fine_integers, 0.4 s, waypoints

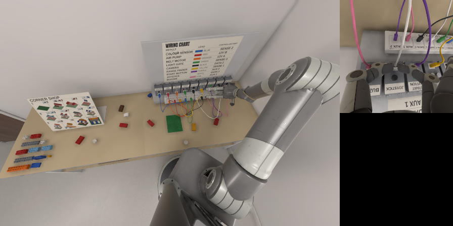R 717 179 191, 42 59 -69, -75 65 10, 9, tips 0 -19 159, 30 126 156, 0 13 161, -30 126 156. Base. Head 33 62. Camera -6 192 923, 39 26 -88, 54 -84 0
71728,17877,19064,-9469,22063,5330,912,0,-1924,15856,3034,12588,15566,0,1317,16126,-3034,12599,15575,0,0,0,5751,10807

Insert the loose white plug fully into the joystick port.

71863,18044,19030,-9427,22072,5435,0,0,-966,15334,3034,12594,15560,0,-198,15269,-3034,12548,15564,20,0,3,5749,10807
